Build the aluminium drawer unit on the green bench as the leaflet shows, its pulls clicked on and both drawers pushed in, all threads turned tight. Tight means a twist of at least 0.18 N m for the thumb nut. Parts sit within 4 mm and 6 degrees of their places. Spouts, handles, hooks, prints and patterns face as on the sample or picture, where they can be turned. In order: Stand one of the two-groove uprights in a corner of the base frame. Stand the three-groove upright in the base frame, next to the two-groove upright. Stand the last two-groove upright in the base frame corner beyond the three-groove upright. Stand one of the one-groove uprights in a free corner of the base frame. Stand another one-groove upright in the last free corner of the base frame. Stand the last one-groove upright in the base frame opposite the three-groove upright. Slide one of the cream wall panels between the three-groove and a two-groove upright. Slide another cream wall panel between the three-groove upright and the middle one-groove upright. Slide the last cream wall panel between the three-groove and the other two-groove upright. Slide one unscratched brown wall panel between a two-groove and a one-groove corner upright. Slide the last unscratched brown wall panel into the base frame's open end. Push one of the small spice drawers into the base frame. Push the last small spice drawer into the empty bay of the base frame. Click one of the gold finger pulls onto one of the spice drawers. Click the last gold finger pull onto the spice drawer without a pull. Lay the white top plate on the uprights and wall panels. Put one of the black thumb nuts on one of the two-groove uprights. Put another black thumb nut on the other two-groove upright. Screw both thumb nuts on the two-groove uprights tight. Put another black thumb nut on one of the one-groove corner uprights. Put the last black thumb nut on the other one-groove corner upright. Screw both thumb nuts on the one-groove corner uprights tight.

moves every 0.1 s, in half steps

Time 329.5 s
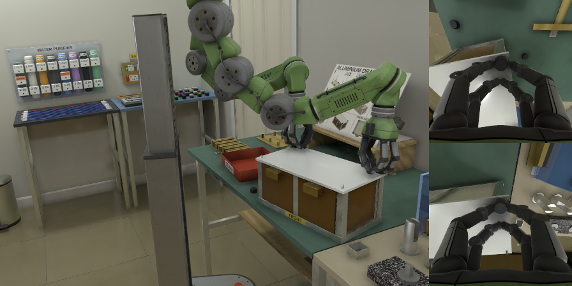C517 R611610516491599494550500413017t518484645i518517646m482506645r482497645e546570541 L570609580504599491592500539024t518521646i518481646m482493647r482506647e512567637

Ri498454469 Lt500468483i500543472m500540467r500460467
Ri498454469 Lt500467481i500545468m500542464r500458463
Ri498454469 Li500545469m500542465r500458464
Ri498454469 Lt500468482
Ri498454469
Ri498454469
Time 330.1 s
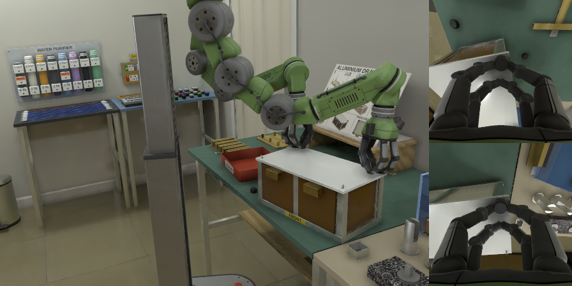C517 R611610516491599494550500413017t518484646i518517646m482506645r482497645e546570541 L570610580504599490592500539018t518518645i518484645m482495645r482504645e512567637

R497494502500498500500t500526486i498463479m500465475r500535474 L496496505500506500500
R498492501500490500500t500509496i499486495m500487493r500513493 L492498503500540500500
R500488500500482500500t500499500i500500501m500500501r500500501 L487498502500568500500
R500488500502478499500t500499500i500501500m500501500r500499500 L488498503500556500500
R500490500502470499500t500499499i500501499m500501499r500499499
